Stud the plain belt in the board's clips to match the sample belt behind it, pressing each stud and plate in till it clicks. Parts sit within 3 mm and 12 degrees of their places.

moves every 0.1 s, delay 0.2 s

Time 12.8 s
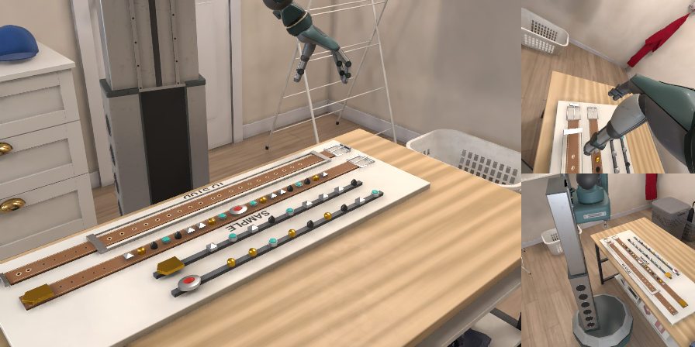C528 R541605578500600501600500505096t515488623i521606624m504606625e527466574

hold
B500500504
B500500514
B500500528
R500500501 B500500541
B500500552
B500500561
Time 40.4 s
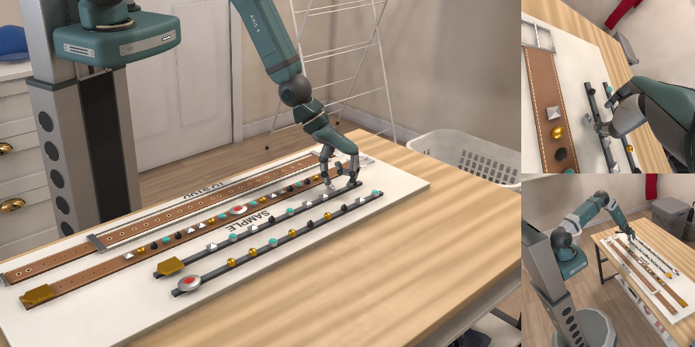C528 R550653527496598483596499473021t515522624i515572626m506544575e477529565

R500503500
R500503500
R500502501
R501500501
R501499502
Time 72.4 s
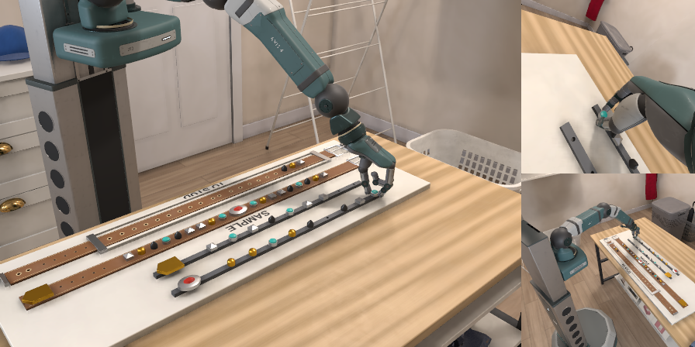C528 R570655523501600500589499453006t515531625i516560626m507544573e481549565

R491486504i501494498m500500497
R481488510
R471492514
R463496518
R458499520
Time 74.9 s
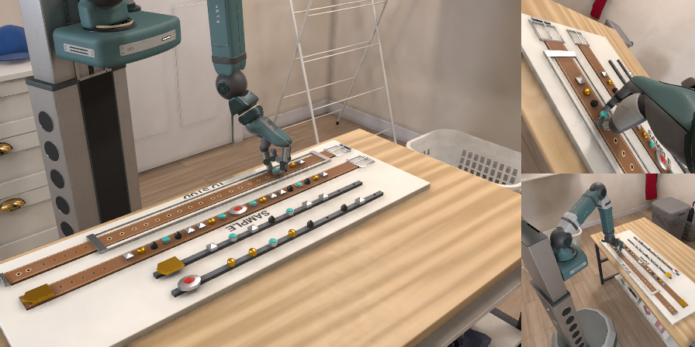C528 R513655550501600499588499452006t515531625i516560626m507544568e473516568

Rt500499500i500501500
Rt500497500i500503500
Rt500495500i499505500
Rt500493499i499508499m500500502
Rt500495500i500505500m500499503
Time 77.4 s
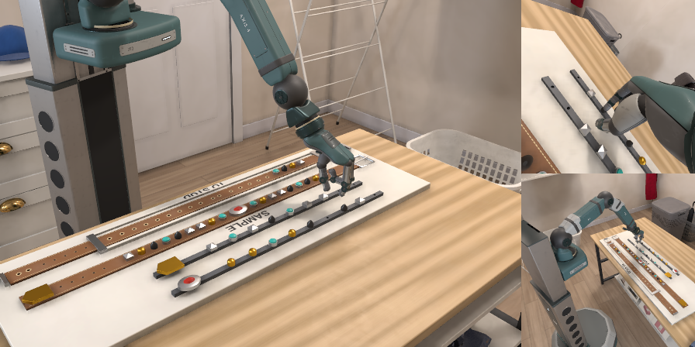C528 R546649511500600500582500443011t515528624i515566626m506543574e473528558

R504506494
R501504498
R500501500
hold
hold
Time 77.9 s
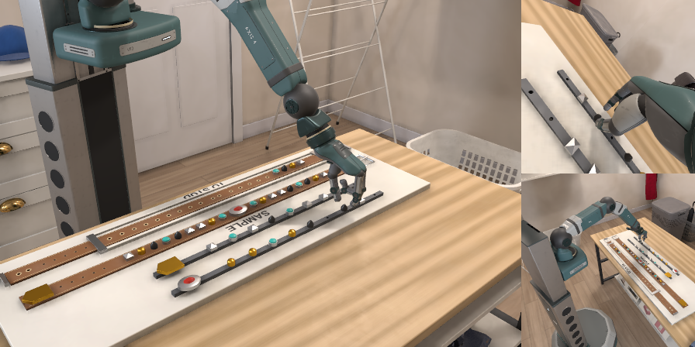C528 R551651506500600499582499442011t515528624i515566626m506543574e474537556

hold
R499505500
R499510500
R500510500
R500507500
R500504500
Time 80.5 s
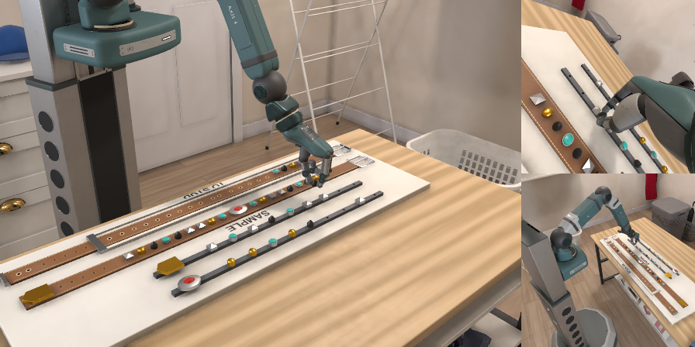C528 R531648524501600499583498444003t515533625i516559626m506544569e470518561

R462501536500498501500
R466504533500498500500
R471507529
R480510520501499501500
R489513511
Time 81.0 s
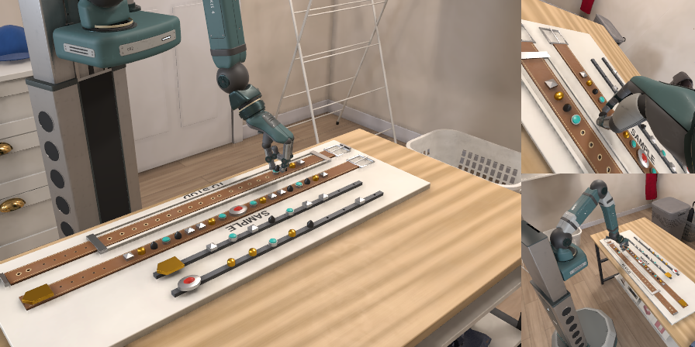C528 R511649542502600499584498446003t515533625i516559626m506544569e468511565

R495513505
R499511502
R500507501
R500503500
hold
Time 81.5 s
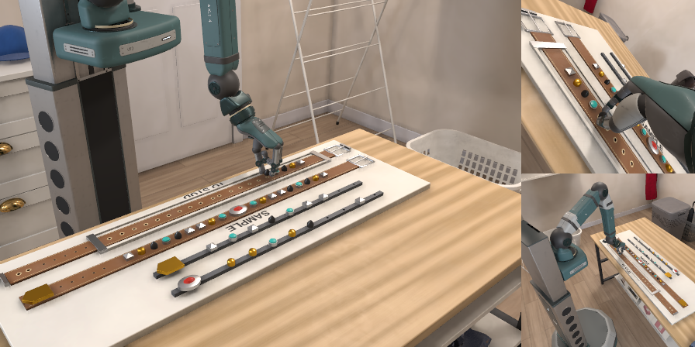C528 R508655545501600500585499447003t515533625i516559626m506544569e470515564

hold
R500500500
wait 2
R500501500
R501501500t501503499i501497499m500500499
Rt500501500i500499500
Rt500499500i500501500m500500501
Rt500497500i499503500m500500501
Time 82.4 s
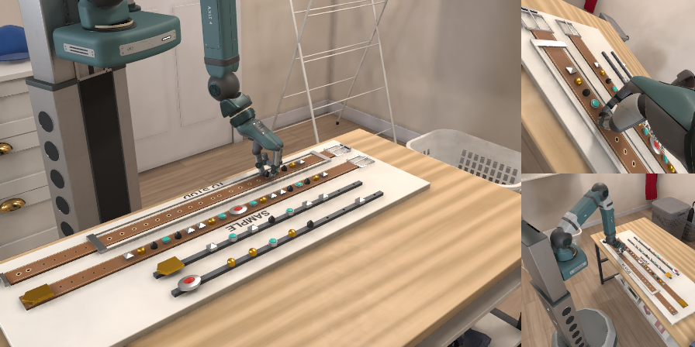C528 R508655545501600500585500447004t515532625i516559626m506544569e471516564

Rt500495500i499505500
Rt500495500i499507500m500500502
Rt500498500
Ri500503500m500500502
Rm500500502
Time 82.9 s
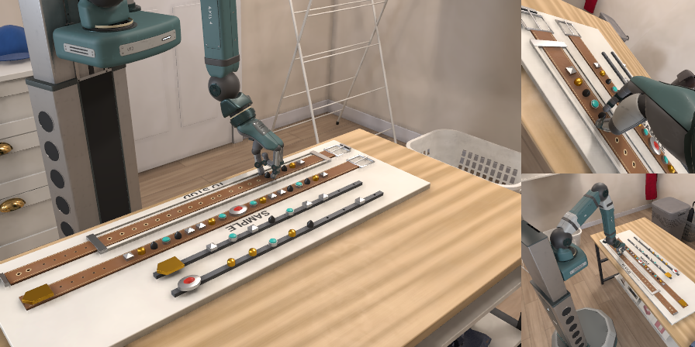C528 R508655545501600500585500447011t515528625i515563626m506544570e471516564

hold
Rm500500502
hold
Ri500499500
R500495500
R500490500i500500499
R503487498501501499500
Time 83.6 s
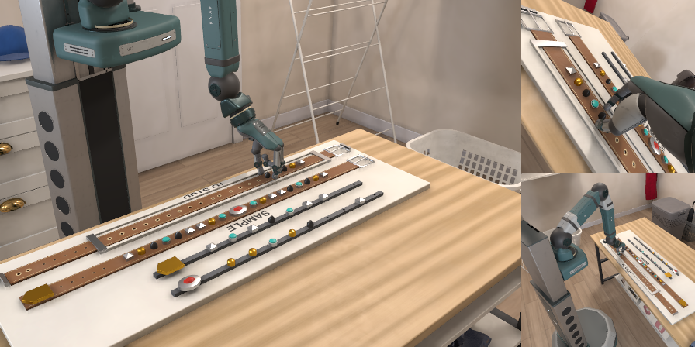C528 R508655545501600500585499447012t515527625i515566626m506544574e470515564

R508486495502503499500i500501500
R517488488503505498500
R526491483503506497500
R533495479504506497500
R537499476504506497500
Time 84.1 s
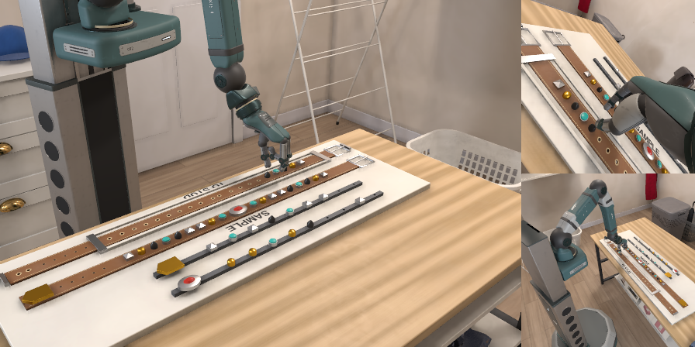C528 R516648541504600504581499441013t515527625i515567626m506544574e468511565

R539500474503506497500
R539500474503506497500
R538500475503506496500
R538500475503506496500
R538500475503506496500
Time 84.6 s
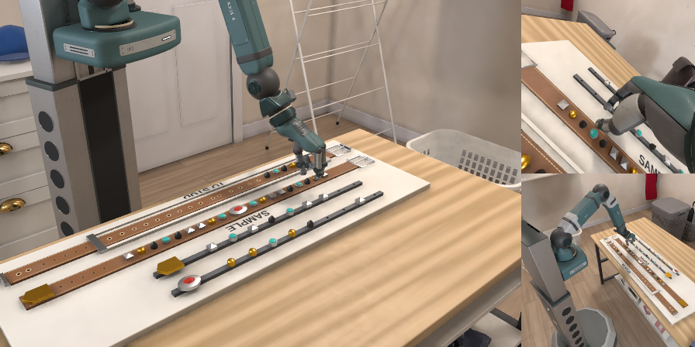C528 R535648529509599509574500433013t515527625i515567626m506544574e471518563

R537500475503506496500
R534501477503506496500
R529503481502506496500
R519506487502505496500
R510508492501503497500
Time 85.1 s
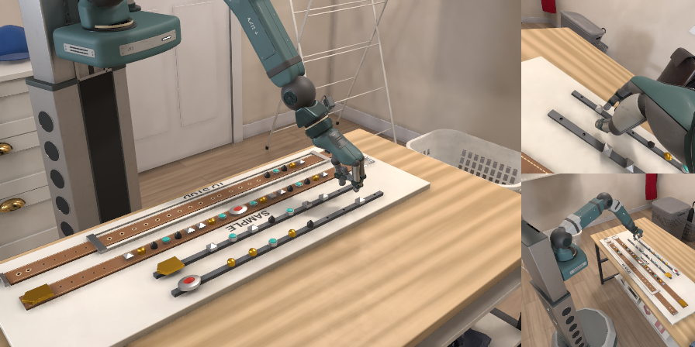C528 R556648517516598514566500425013t515527625i515567626m506544574e475531560

R504506496500502498500
R501503499500501499500
hold
R500500500
hold
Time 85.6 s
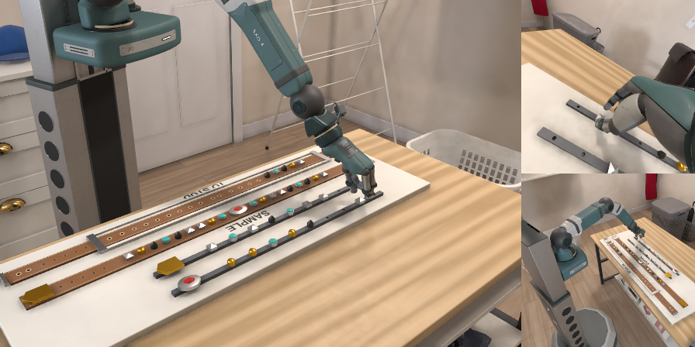C528 R560651514520597515563499422013t515527625i515567626m506544574e476539559

hold
R500505500
R500510500
R500510500
R499508500
hold
R500501500
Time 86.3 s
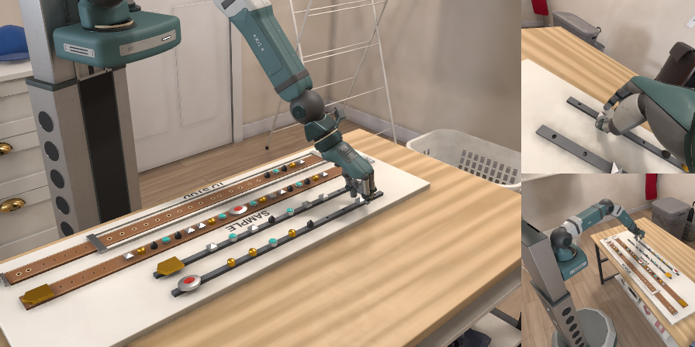C528 R560655514520597515563499422013t515527625i515567626m506544574e477542559

Rt500506500i500494500
hold
Rt500506500i500494500
Rt500506500i500494500
Rt500501499i500498499
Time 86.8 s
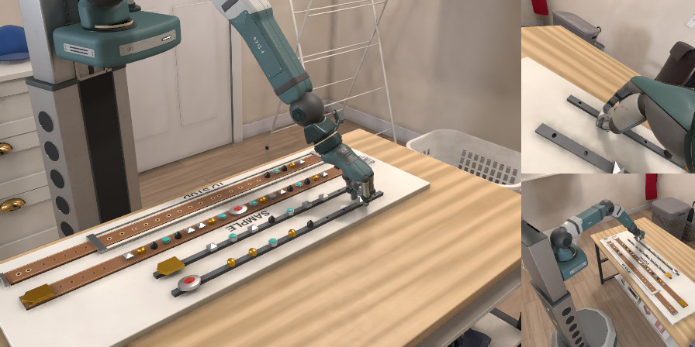C528 R560655514520597515563499422007t515531625i515563626m506544574e477542559

Rt501504498i501495498m500500498
R500500500m500500497
R500495500t501506499i501495499
R499489500m500500497
R496486502
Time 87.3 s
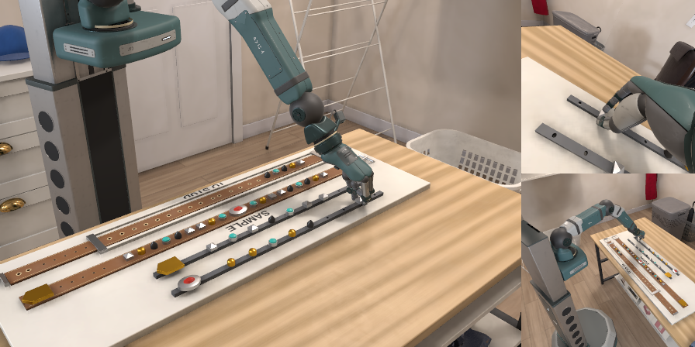C528 R560655514520597515563499422004t515533624i516560625m506544573e477542559

R490487505m500500497
R481489509
R471492514500500501500
R463496518
R459499520500500501500
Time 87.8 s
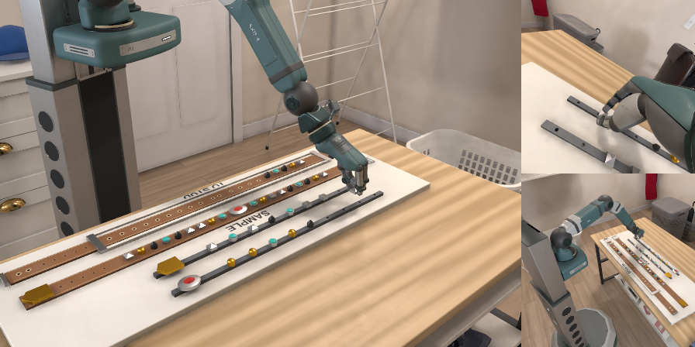C528 R554649517520597515563499422004t515533625i516560626m507544569e474530560

R457500521500500501500
R457500522500500501500
R457500521500500501500
R456501521500501501500
R456501521500501501500
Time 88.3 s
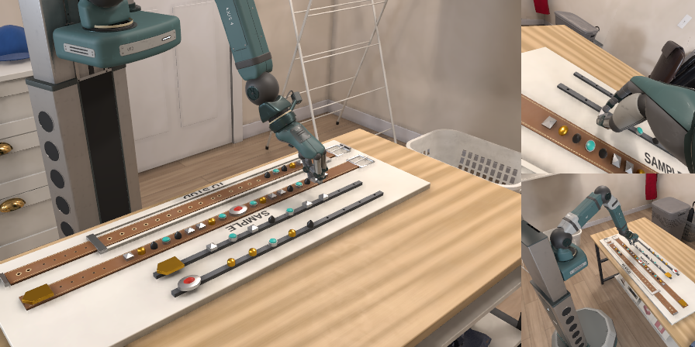C528 R530648528519597514562499422004t515533625i516560626m507544568e469517561

R457501521
R462503519500501501500
R467506516
R477510511500500501500
R487513507
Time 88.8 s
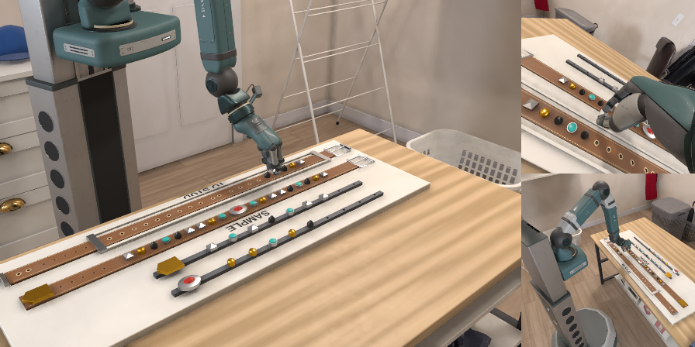C528 R509648537519597513561498421004t515533625i516560626m507544568e466512561

R495513503500500501500
R498511501
R500507500
hold
hold
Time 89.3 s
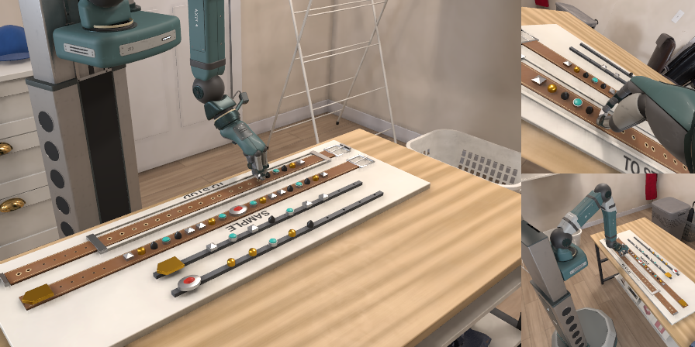C528 R502655541518598513561499421004t515533625i516560626m507544568e467517559

hold
R499501500
Rt500504499i500496499
Rt500501500i500499500
Rt500499500i500501500
Rt500497500i500503500
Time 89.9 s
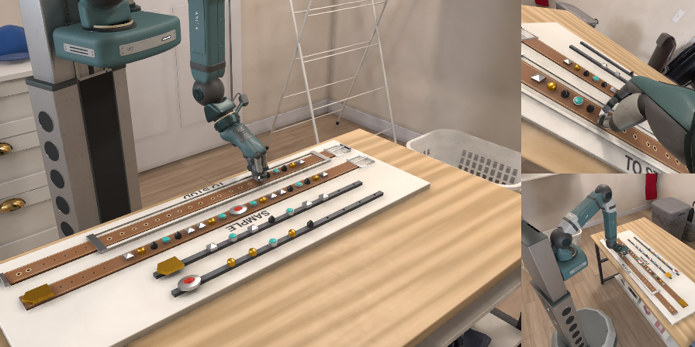C528 R502655541518598512561499421004t515533625i516561626m507544568e467517559

Rt500495500i500505500
Rt500494499i499506499m500500502
Rt500496500i499504500m500499503
Rt500499500m500499504
Ri500499500m500499503
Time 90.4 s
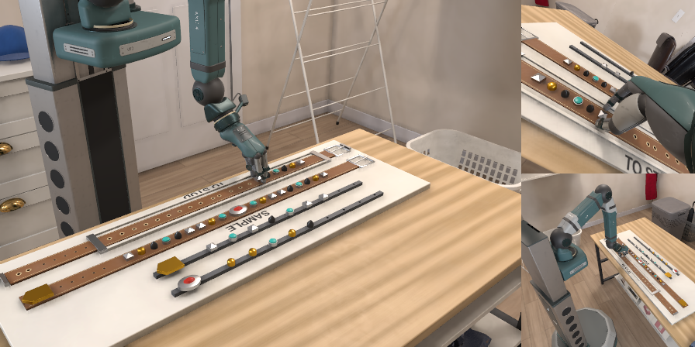C528 R502655541518598512561499421012t515528624i515566625m507544569e467517559

Ri500499500m500500502
Rm500501502
R500496500
R501491500
R504486498
R509485495
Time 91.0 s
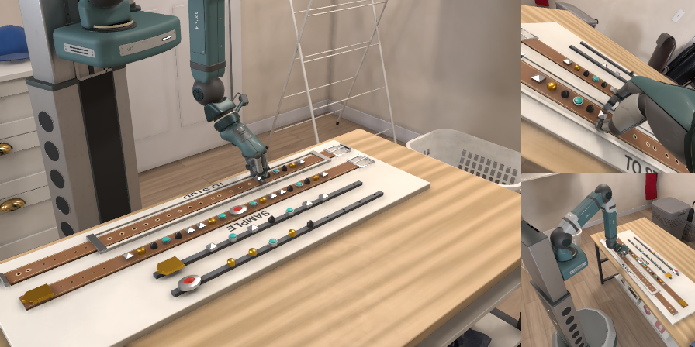C528 R502655541518598512561499421013t515527625i515567626m507544574e467516559

R519488489500499500500
R529492482
R536496477
R541498474500499500500
R542500473
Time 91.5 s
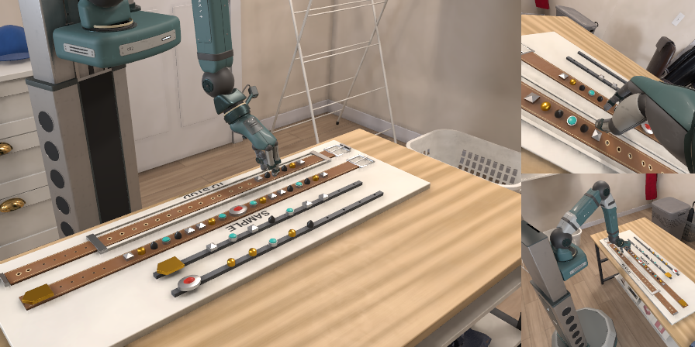C528 R512648535518598513562499421013t515527625i515567626m507544574e466513561

R542500474
R538501476500499500500
R532503480
R522505486
R512507491
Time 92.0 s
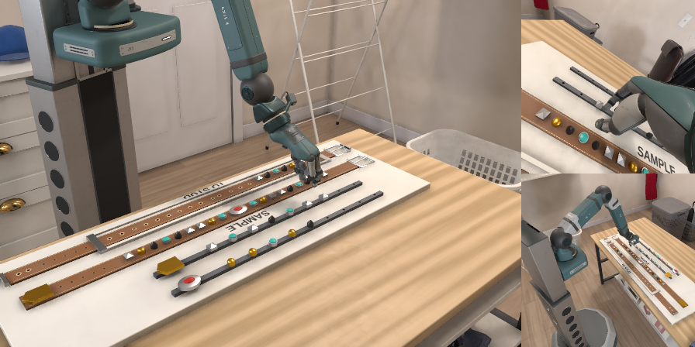C528 R533648522517598513563500422013t515527625i515567626m507544574e470520559

R505505496
R501503499
R500501500
hold
hold
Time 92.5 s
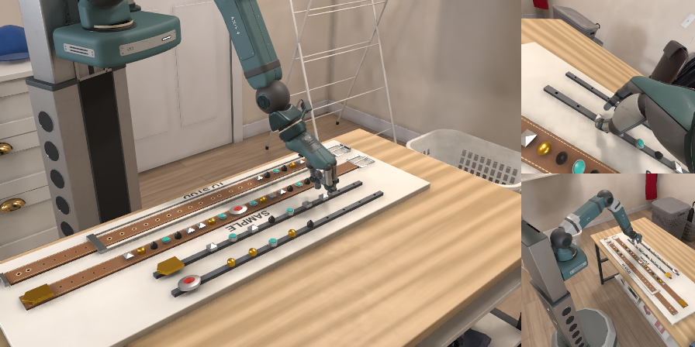C528 R540651518517598513563500422013t515527625i515567626m507544574e472526558

hold
R500505500
R500510500
R500510500
R500507500
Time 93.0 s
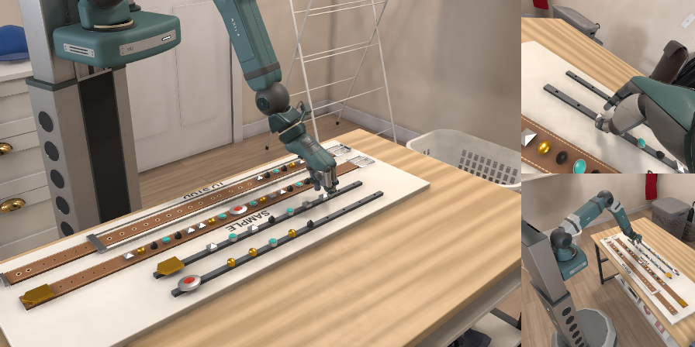C528 R540653518517598513563499422013t515527625i515567626m507544574e472527558

R500503500
hold
Rt500506500i500493500
hold
Rt500506500i501493500
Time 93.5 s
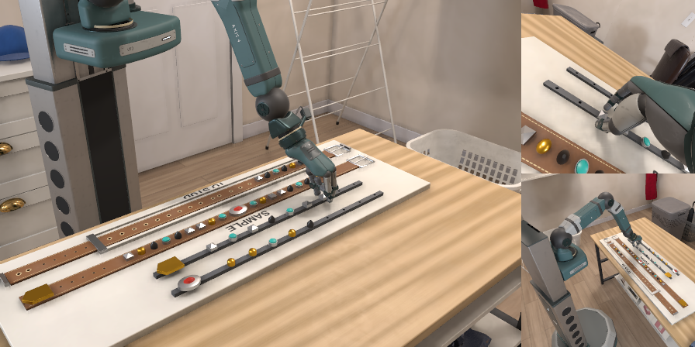C528 R540655518517598513563499422011t515528625i515565626m507544574e473529558

Rt500506500i501492500
Rt500503499i501495499
Rt501505498i501494498m500500497
hold
R500495500m500500497
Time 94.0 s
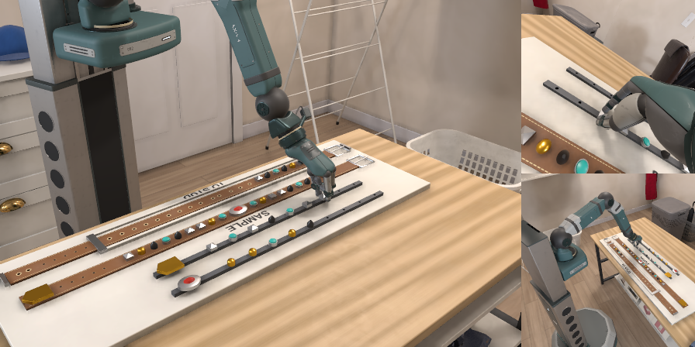C528 R540655518517598513563499422004t515532625i516559627m507544574e472529558

R499489500t500504499m500500497
R495486502
R490486505
R479489509499500501500
R467493514
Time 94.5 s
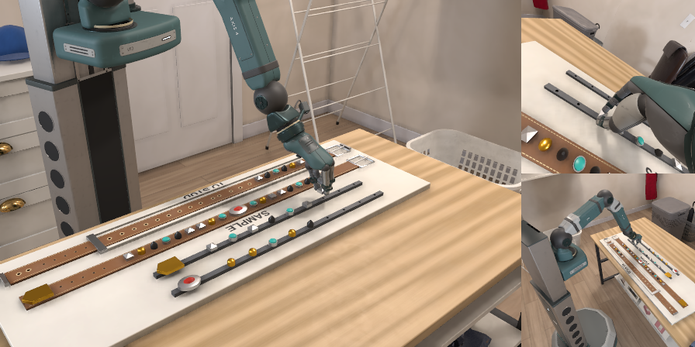C528 R538650519517598513563499422004t515532625i516559626m507544569e471524558

R459496518
R454499521500501501500
R451500522500501501500
R452501521499501501500
R456503519500501502500
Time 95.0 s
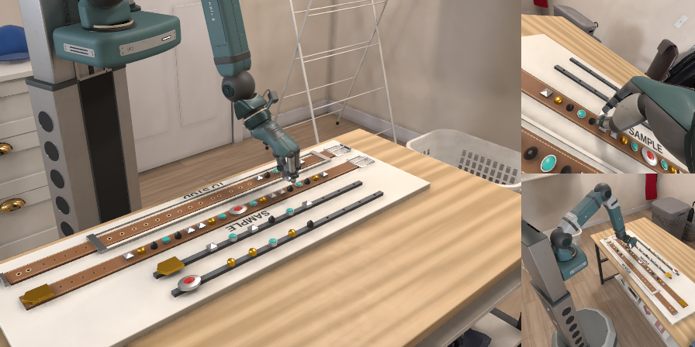C528 R515648529516598511562499422004t515532625i516559626m507544569e465513559

R463506516500501502500
R475510511
R485514507
R493514503
R498511500
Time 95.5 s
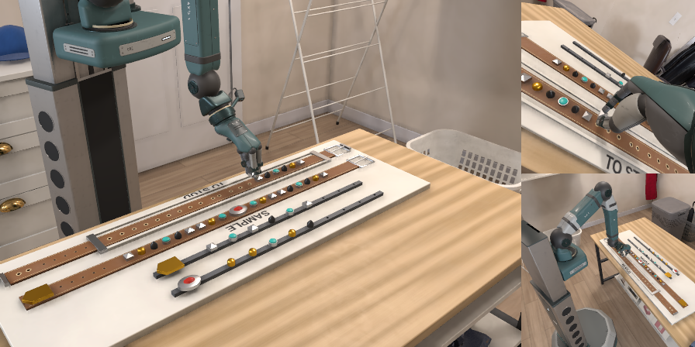C528 R497652536515598510561499421004t515532625i516559626m507544569e463513557

R500506500t501506499i501495499m500500499
R500503500t500503499i500498499
hold
hold
hold
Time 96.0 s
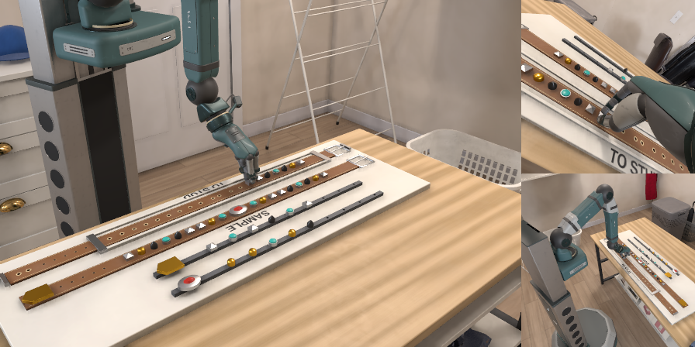C528 R497655536515598510561499421000t516536624i516555625m507544568e464516556

Rt500501500
R500502500500500500500i500499500
Rt500499500i500501500
R500501500t500497500i500503500
R500497500t500494500i499506500
R500492499t500491501i499511501m500500502
R501488496500499501500t500493501m500499503
R504487491499499502500t500497501m500499504
R509489481498499502500m499499503
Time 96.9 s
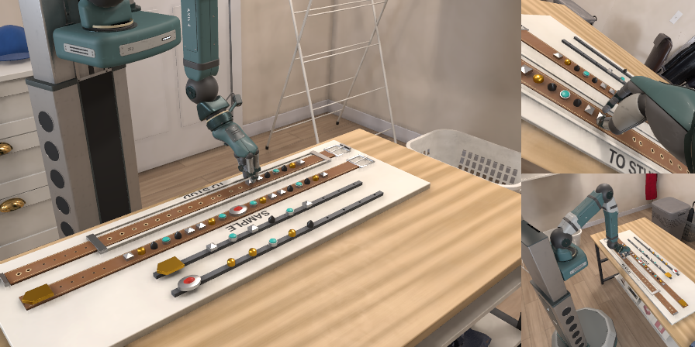C528 R497653536514598510561499421006t515531624i516560625m507544569e464514556

R512492472498499502500m499500502
R515495464498500502500m500500502
R516498459498500502500
R517500458498500503500
R517500457498500503500
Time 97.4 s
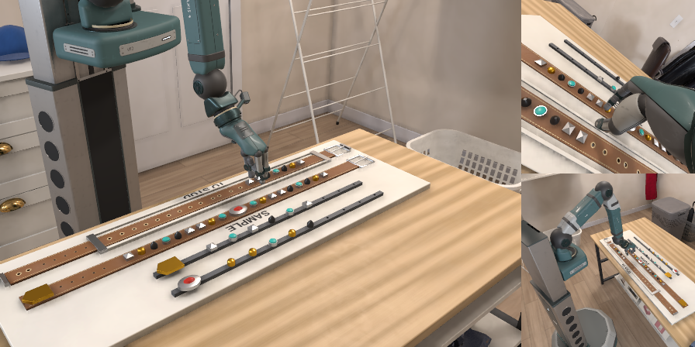C528 R502648524511599507562499422012t515528625i516566625m506543573e460511555

R517499457498499502500
R516500458498499502500
R516500457497499502500
R516500458497499502500
R515501462498498502500
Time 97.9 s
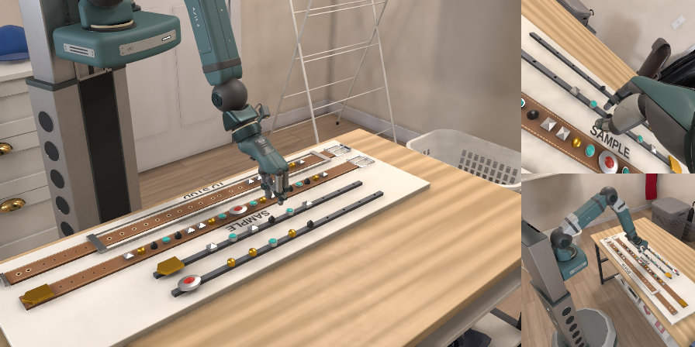C528 R512648501505600504563500422012t515528625i516566625m507543574e460518549

R513503468498498502500
R509505478498498501500
R504507487498498501500
R501505494
R500503498
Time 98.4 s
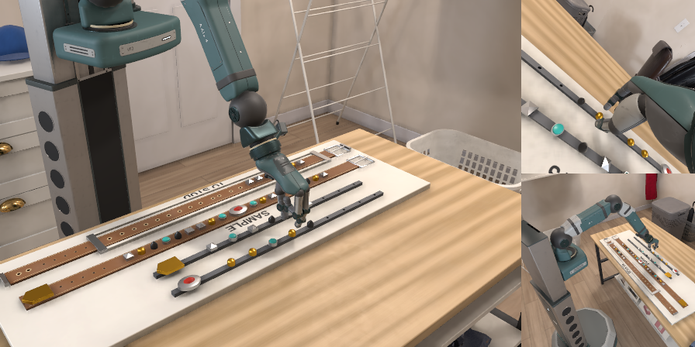C528 R520650482501600500566500425012t515528625i516566625m507543574e460531543

hold
hold
hold
R500505500
R500510501
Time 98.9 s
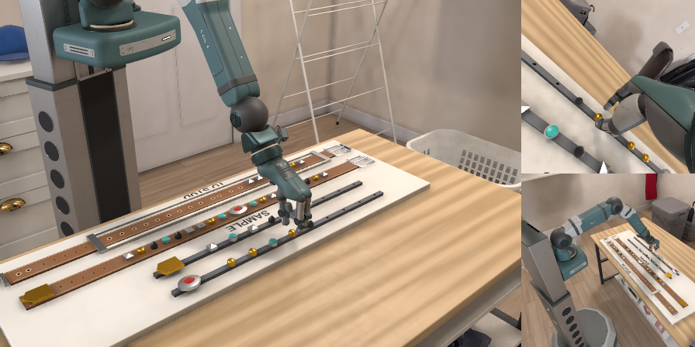C528 R520651481501600500566499425012t515528625i516566625m507543574e460531543

R500511501
R500507500
R500504500
hold
hold
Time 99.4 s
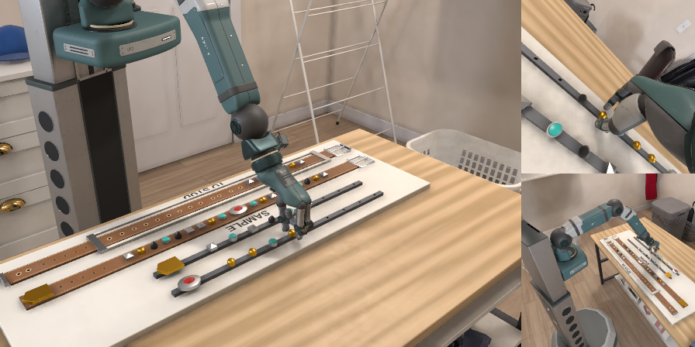C528 R520655481501600500566499425012t515528625i516566625m507543574e461535542

Rt500506500i500496500
hold
Rt500506500i500495500
Rt499506500i500495500
Rt499500499i500495500
Rt500503499i500499500
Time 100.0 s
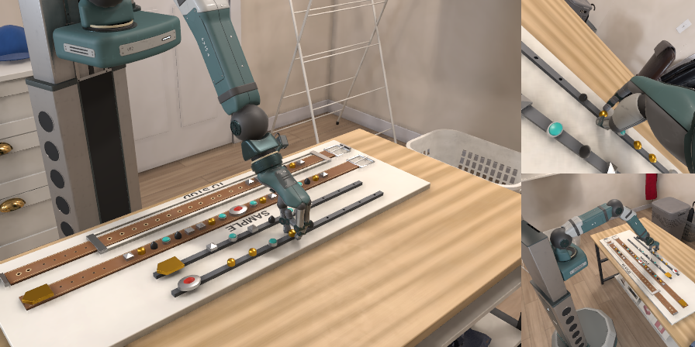C528 R520656481501600500566499425005t516533625i516562625m507543574e461535542

Rt501506498i501496499m500500498
Rm500500497
R500499500m500500497
R500494500m500500497
R499489500m500500497
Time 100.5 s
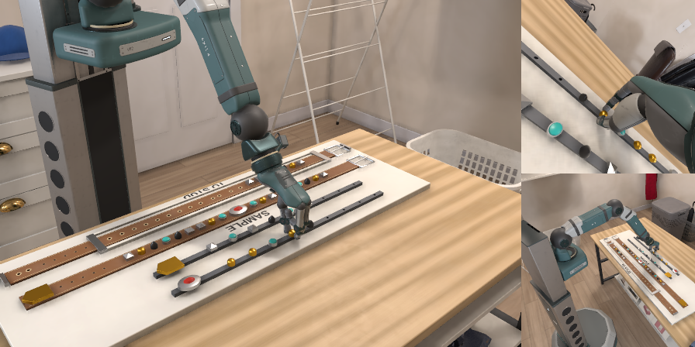C528 R520655481501600500566499425003t515534625i516561626m507543572e461535542

R497487504
R495486510500499500500
R489489521
R483492532500498500500
R478496540500498500500
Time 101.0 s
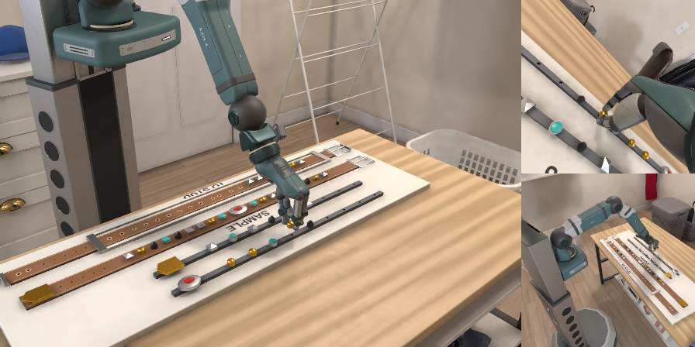C528 R518649484501600499567499426003t515534625i516561626m507543569e460526545

R476499545500498500500
R475500547501497501500
R475500547501497501500
R475501547501497500500
R476501547501497500500
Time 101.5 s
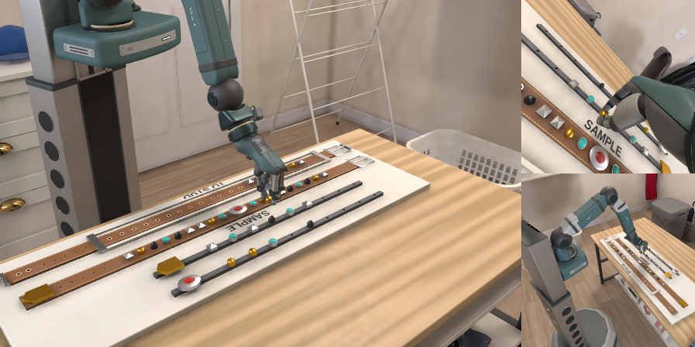C528 R505648507501600499570499429003t515534625i516561626m507543569e458513551

R478503543501497500500
R481506536500497500500
R487511525500497501500
R493514515
R498514507
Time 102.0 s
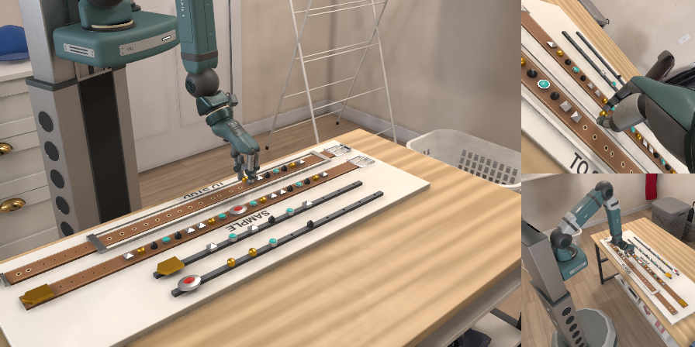C528 R494649528501600499573498432003t515534625i516561626m507543569e459510555

R500511502501500500500
R500506501
R500502500
R500501500
hold
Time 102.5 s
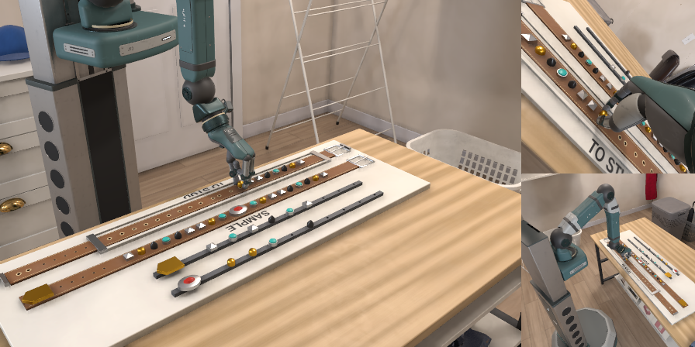C528 R492655532501600500574499433003t515534625i516561626m507543569e462515554

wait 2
R500500500
R500501501t501504499
Rt500501500i500499500
Rt500499500i500501500
Rt500497500i500503500
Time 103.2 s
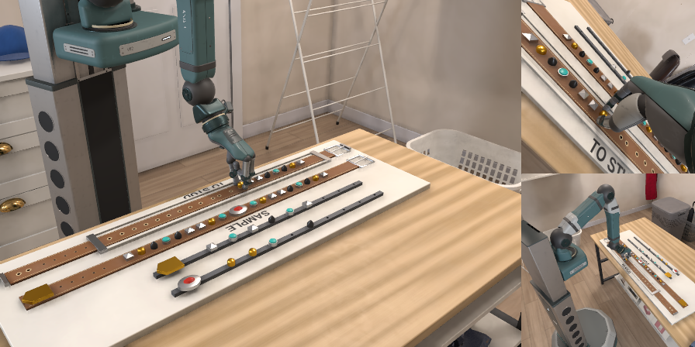C528 R492655532501600500574499433003t516534625i516561626m507543569e462515554

Rt500495500i500505500
Rt500493500i499506500m500500502
hold
Rt500497499i499504499m499500504
Rt500500499i500501499
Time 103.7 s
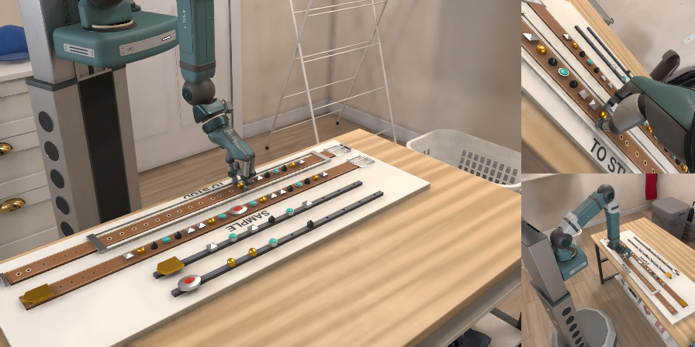C528 R492656532501600500574499433013t515527625i515567626m507543570e462515554

Rt500501500i500499500
Rm500500502
hold
R499499500
R499495500
R500490499t500499500
R503487497
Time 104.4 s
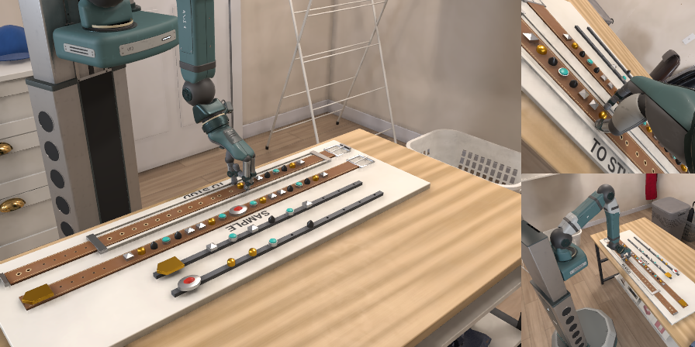C528 R491655532501600500574499433013t515527624i515567626m506543574e462515554

R507486493500500500500
R515488484
R522491476500501500500
R527495470
R530498466
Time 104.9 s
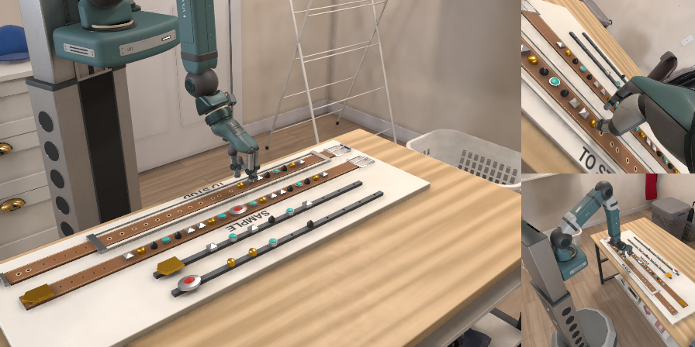C528 R495649529501600499574499433014t515526624i515567626m506543574e460510555

R532500465
R532500465500501499500
R528501468
R524503473
R516505481
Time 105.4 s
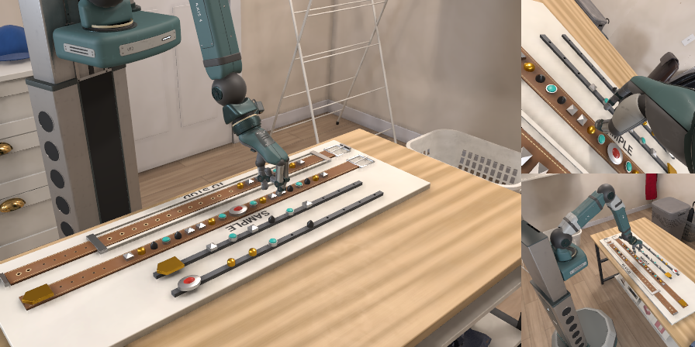C528 R512648511500600500573500432014t515526624i515567626m506543574e461515553

R509507489
R504505495
R501503499500500500500
hold
hold
